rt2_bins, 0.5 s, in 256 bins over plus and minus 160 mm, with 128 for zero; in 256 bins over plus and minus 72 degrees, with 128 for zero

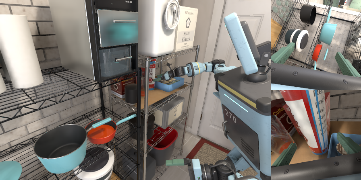R 403 -645 222, 82 -42 -39, -45 -89 2, 109. L 466 164 74, 93 -23 -27, 27 -6 96, 110. Camera 635 602 663, -3 -91 -41, -100 4 0

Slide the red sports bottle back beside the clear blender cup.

0 164 111 129 128 128 128 2 128 128 128 128 128 128 0
